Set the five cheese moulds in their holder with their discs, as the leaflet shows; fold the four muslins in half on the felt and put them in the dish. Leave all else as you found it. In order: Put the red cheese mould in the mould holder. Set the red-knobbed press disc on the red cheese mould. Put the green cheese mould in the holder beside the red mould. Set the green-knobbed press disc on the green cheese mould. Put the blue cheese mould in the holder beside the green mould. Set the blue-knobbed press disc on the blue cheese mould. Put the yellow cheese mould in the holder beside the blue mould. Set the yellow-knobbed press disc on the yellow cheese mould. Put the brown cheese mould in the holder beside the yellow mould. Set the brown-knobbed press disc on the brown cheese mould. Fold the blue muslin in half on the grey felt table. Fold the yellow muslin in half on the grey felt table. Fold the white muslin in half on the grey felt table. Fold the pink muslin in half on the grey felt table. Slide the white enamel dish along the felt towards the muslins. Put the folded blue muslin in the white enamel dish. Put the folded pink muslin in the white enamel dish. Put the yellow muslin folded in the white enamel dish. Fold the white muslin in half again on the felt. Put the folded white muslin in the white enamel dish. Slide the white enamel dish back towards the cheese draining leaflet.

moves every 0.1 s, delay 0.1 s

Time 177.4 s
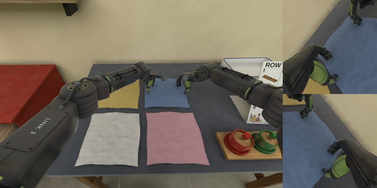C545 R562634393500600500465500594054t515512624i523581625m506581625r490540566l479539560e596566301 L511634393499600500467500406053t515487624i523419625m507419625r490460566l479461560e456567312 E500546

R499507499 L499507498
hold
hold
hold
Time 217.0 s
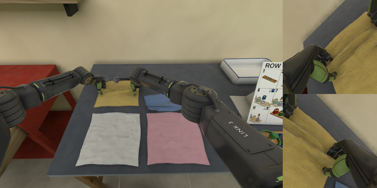C545 R490637393500600500488500599041t515516625i521571625m504574625r487568621l472570609e542571311 L439638394501600501491501400040t515479624i521429625m504420625r487430622l472429609e406567303 E500546

Rt501512498i500495499 Lt500491498i500506499
Rt501512498i500496499m500497499r500498500l500498500
Rt501510498i500496499m500497499r500497500l500497500 Lt500495500i500503500m500504500r500502500l500502500
Rm500497500 Lt500496500i500503500
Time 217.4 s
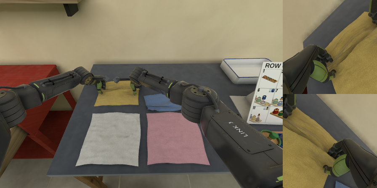C545 R490637393500600500488500599029t515524623i521566624m504571625r487567621l472569609e542571311 L439638394501600500491501400028t516472623i521435625m504425625r487432622l473430609e406567303 E500546

Rr500498500l500498500 Li500503500m500504500r500502500l500502500
Rt500508499i500497500m500497500r500498500l500498500 Lt500492498i500505499m500506499r500503500l500503500
Rt501512497i500494499m500495499 Lt501486496i500508498m500508499
Rt501512497i500493498m500495499r500498500l501498500 Lt501487496i500508498r500503500l500503500
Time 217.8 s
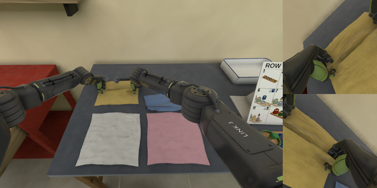C545 R490638393500600501488499599019t516532622i521563624m504568624r487564621l472566609e542571311 L439638394501600501491501400022t516469623i521438625m504426625r487435622l473433609e406567303 E500546

Rt501509497i500494498m500494499r500497500l501497500 Lt500490497i500508498m500506499l500503500
Rt500505499i499495500m500495500r500496500l500496500 Li499507498m500505499r500503500l500503500
Rt500504499i499496500m500496500 Lt500494498m500505499
Rt500505499i500495499m500497500r500497500l500497500 Lt500493498i499507498m500505499r500503500l500502500
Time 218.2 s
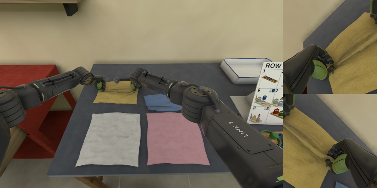C545 R490638393500600501488499599003t517542620i521557623m504562624r487561621l473563609e542571311 L439638394501600501491501400008t517460620i521442624m504432624r488438622l473437609e406567302 E500546

Rt500506498i500494498m500497499r500497500l500497500 Li500508498l500502500
Rt500507498i500493498m500497499r500497500l500497500 Lm500503500r500502500
Rm500497500r500497500l500497500 Lt500492497i500509497m500502500r500502500l500502500
Rm500497500 Li500510497m500502500r500502500l500502500
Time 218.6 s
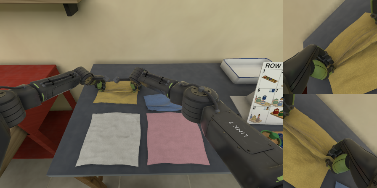C545 R490638393500600501488499599001t517542620i521557624m504559623r487557621l472559609e542571311 L439638394501600501491501400004t516459621i521442624m504437623r488441622l472439609e406567303 E500546

Rt500508498i499492498m500497500r500498500l500498500 Lt500491497m500502500r500502500l500502500
Rt500509497i499491497m500496499r500498500 Li499510497
Rl500498500 Li499510497m500502500r500502500l500502500
Rt501510497i500490497m500496499r500498500 Lt500490497i499511497
Lm500502500r500502500l500502500
